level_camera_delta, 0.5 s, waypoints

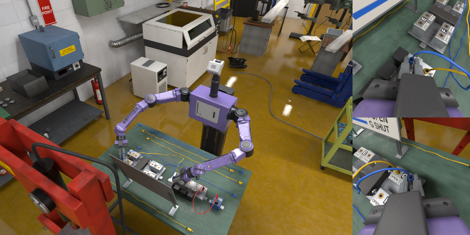R -373 1310 1099, 12 63 -77, -99 0 -16, 15. L 18 1328 922, -77 63 6, 9 0 100, 15. Base. Camera 2244, 1 64 77, 100 -2 0

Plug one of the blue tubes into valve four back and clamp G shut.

R500520499503500499485 L499519500500500498486 B500500500
